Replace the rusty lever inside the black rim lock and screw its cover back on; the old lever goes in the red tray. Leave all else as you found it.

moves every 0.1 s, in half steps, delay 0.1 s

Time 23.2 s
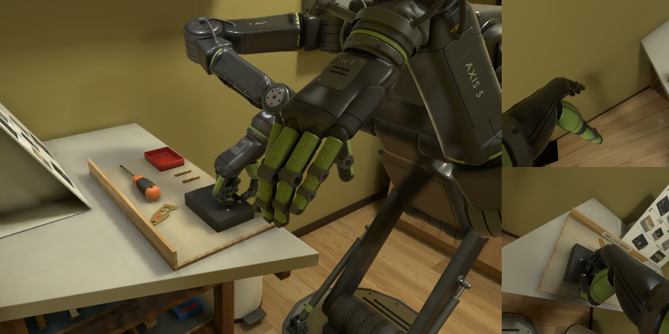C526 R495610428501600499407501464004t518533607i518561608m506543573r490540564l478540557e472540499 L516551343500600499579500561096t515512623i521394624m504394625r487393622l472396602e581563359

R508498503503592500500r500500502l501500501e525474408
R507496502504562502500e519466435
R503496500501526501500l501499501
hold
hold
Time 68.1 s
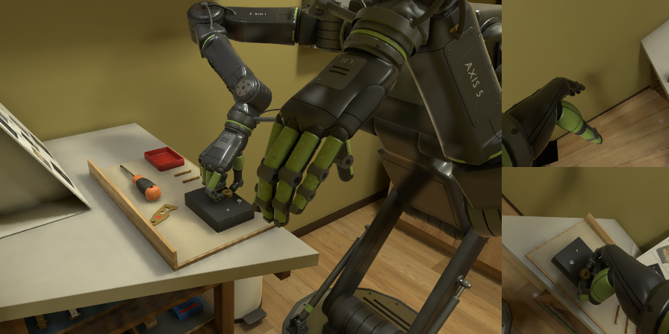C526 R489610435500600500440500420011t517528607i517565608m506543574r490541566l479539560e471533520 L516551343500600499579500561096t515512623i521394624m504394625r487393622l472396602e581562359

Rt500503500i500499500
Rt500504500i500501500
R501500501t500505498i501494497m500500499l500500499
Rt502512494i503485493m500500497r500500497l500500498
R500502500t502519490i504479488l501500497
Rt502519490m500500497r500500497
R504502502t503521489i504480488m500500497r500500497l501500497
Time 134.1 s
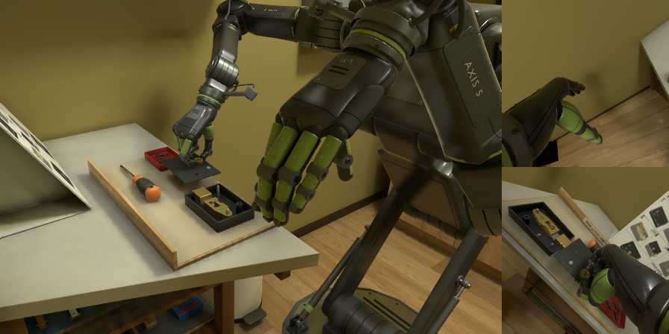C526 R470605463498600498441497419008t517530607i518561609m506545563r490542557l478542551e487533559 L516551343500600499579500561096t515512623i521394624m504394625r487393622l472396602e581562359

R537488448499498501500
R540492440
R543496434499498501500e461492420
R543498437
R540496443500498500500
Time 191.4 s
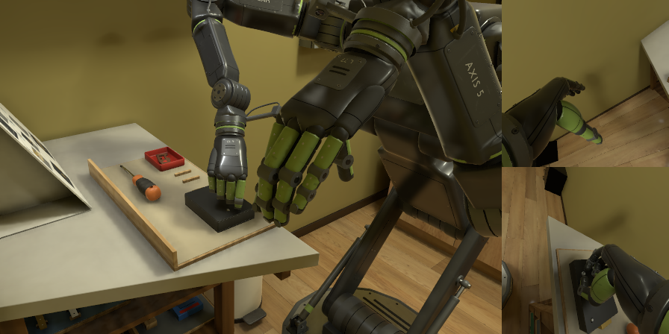C526 R495610429500600500504500400004t517533606i519561608m506544573r490540564l478541557e472518512 L516551343500600499579500561096t515512623i521394624m504394625r487393622l472396602e581562359

Ri500495500l501499502
Rt500502501i500495500
Rt500497501i500497500
R503498503501502501500t501501498i501496497m500500499r500500499l500500499e499510501
R503500503m500500498r500500498l500500498e497518508
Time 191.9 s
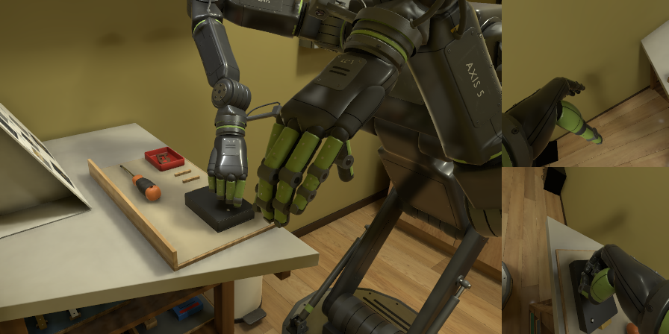C526 R495610428500600499503499400000t517536607i518555609m506543574r490540566l479539560e472519513 L516551343500600499579500561096t515512623i521394624m504394625r487393622l472396602e581562359

R503500503500504500500t501504498i501495497m500500498r500500497l500500498e497518511
R501500504500510500500m500500498l500500498e496524514
R503500506501522499500t500504499i501494498m500500498r500501498e496538517
R501500507501530499500t500505498i501494497m500500498r500501498l500501498
R501500507500532500500i501493497m500500498
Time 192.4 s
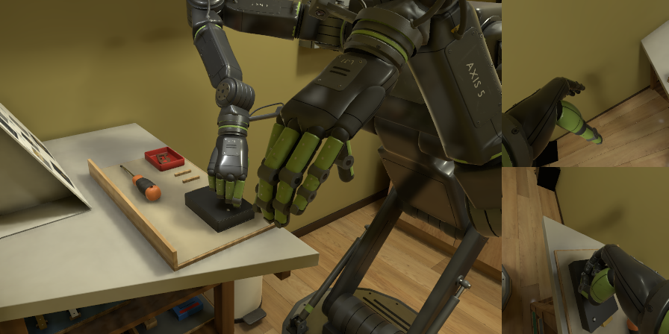C526 R495610428500600500493500400000t517537606i519555608m506543571r490540563l479539557e471525516 L516551343500600499579500561096t515512623i521394624m504394625r487393622l472396602e581562359

R500502506500534500500t501506497i501492496m500500498r500500498
R500502506500534500500l500500499
R500500506500534500500t501507496i502491495m500500498
R500502506500534500500r500501499l500500499
R500502506501532501500t501508495i502490494
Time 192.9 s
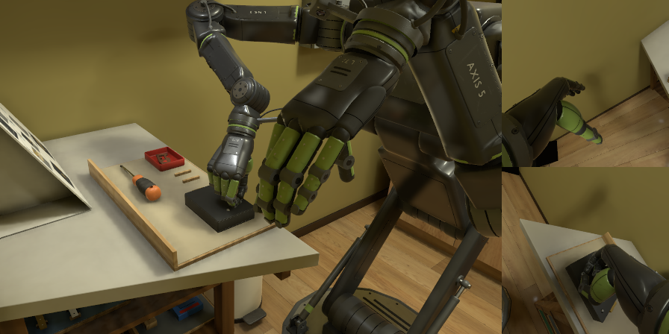C526 R495610428500600500463500407000t518537606i519555608m506544568r490541561l478540555e471532516 L516551343500600500579500561096t515512623i521394624m504394625r487393622l472396602e581562359

R503502506501532501500
R503502506500534500500t501509495i502489494m500501499r499500499l501500499
R501502507500534500500
R501502507500532500500t501511494i502488493m500501498r500501498l500501498
R503502506501532499500e503504465
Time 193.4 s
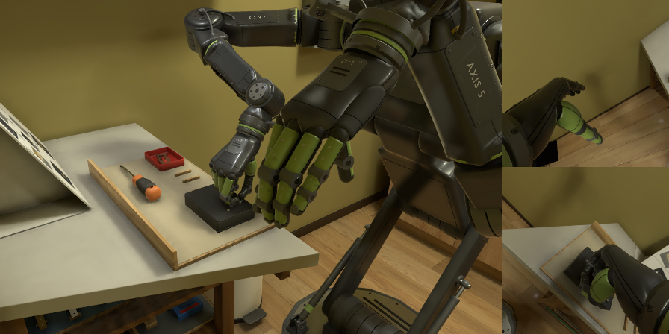C526 R495610429500600500437500423000t518537606i519555608m506544566r490541559l479540554e471537511 L516551343500600500579500561096t515512623i521394624m504394625r487393622l472396602e581562359

R503502506501534499500t501512493i502487492
R504502504500534500500e504502462
R504502504501534501500t502513492i500485491m500500499r500500499
R503502506503532500500
R503502506501526499500t503514491i503485490m500500498r499500498l500500499
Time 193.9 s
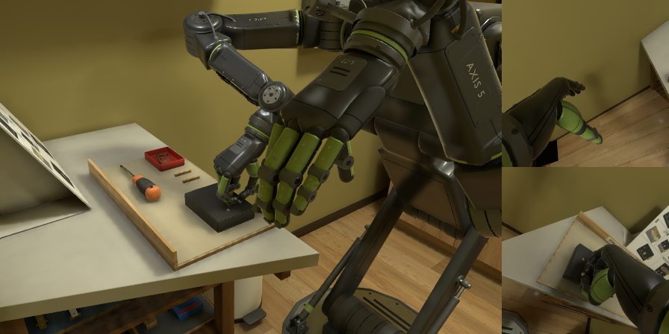C526 R495610429500600500416499446000t517537606i519555608m506545565r490542558l478541552e471537502 L516551343500600500579500561096t515512623i521394624m504394625r487393622l472396602e581562359

R501502504500514500500
R501502504500506500500
hold
hold
Rt501511493i502489493r500501500
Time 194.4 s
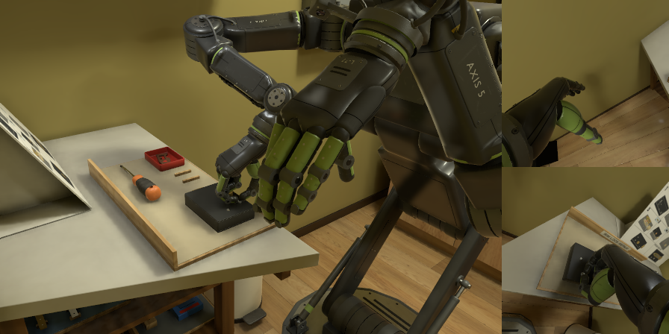C526 R495610429500600500410500457000t518537606i519555608m506545563r489542556l478541551e472539499 L516551343500600499579500561096t515512623i521394624m504394625r487393622l472396602e581562359

Rt500504498i501496498r500501500
Rt500499500i500501500r500499500
Rt500497500i498503500r500499500
Rt500495500i499505500
Rt500497500i499504500
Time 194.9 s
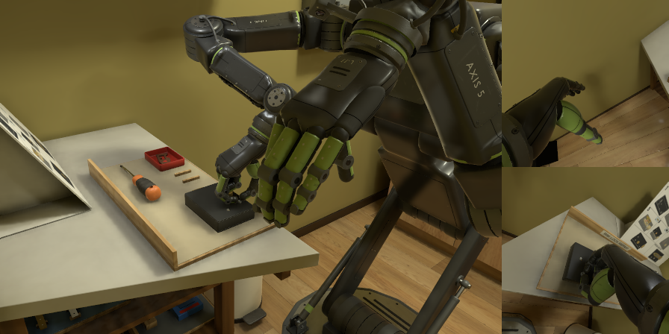C526 R495610429500600500410500457000t518536606i519556608m506545563r490542556l478541551e472539499 L516551343500600500579500561096t515512623i521394624m504394625r487393622l472396602e581562359

R501498501
hold
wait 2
R500498500500468500500
R499498499500436500500
R500498500500424500500i499501501
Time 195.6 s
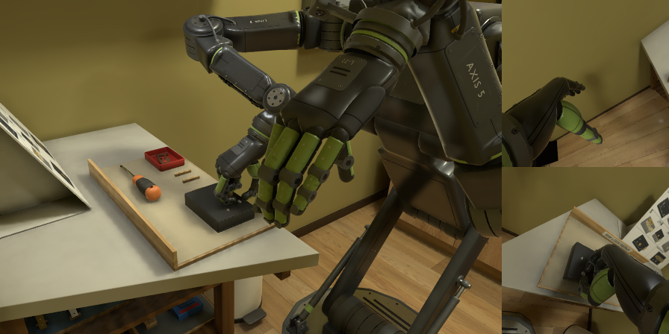C526 R495610429500600500414500448004t518533606i518560607m506545563r490542556l478541551e472538501 L516551343500600500579500561096t515512623i521394624m504394625r487393622l472396602e581562359

R500498500497424500500
R499496499497424500500
R500498497499422499500e502460536
R503498497499422499500i499501500m500500501
R503496497499430499500r500500501l500500501
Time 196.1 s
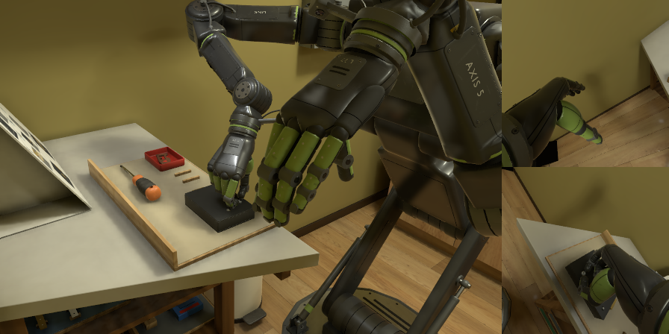C526 R495610429500600501470501405004t518533606i518560608m506545563r490542556l478541551e471530515 L516551343500600499579500561096t515512623i521394624m504394625r487393622l472396602e581562359

R502496496497456500500
Ri500501500m500499502r500500501e502478490
Rm500499505r500499504l500500502
Ri500500499m500500506l501498505
Rt499504501i500495500m500500508r500499508l501498507
